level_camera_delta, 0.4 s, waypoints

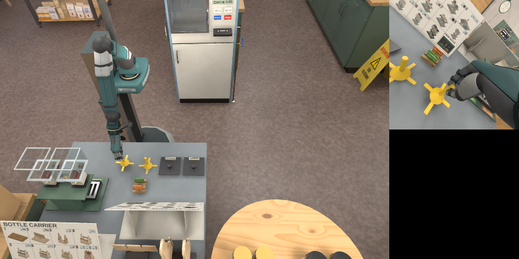R -479 1193 832, 0 100 0, -5 0 -100, 6, tips 16 38 125, 24 60 126, 7 58 125. Base. Camera 2067, -4 76 64, 100 5 0

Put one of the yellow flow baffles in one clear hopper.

R499488494501499500494t499507498i499497499m500496498 B500500500
